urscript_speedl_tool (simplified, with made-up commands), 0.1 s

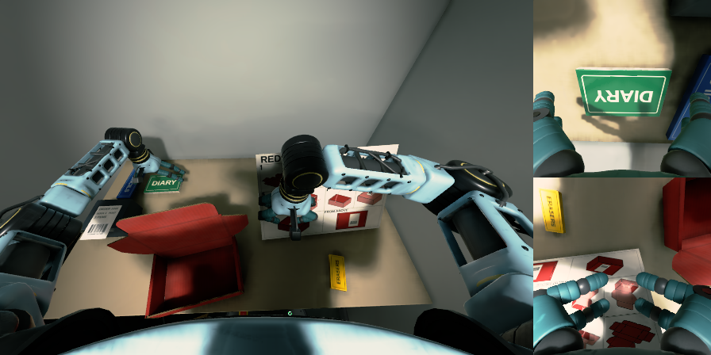R 48 428 204, -5 100 6, -100 -5 0, 30, tips 19 -23 109, 19 23 109, -19 23 109, -19 -23 109. L -427 571 437, 0 100 8, -100 0 -7, 112, tips 19 89 117, 19 -89 117, -19 -89 117, -19 88 117. Base. Head 0 52. Camera 616, 0 79 61, 100 0 0

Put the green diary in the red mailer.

right: speedl(in_tool([0.000, 0.000, 0.000, 0.00, 0.00, 0.00]), a=5)
right: rq_move(186)
right: set_thumb([0.000, 0.000, 0.000])
right: set_index([0.000, 0.000, 0.000])
right: set_middle([0.000, 0.000, 0.000])
right: set_ring([0.000, 0.000, 0.000])
left: speedl(in_tool([0.002, -0.001, 0.008, 0.00, 0.00, 0.00]), a=5)
left: rq_move(0)
left: set_thumb([0.000, 0.000, 0.000])
left: set_index([0.000, 0.000, 0.000])
left: set_middle([0.000, 0.000, 0.000])
left: set_ring([0.000, 0.000, 0.000])
set_base([0.000, 0.000, 0.00])
set_head([0.00, 0.00])
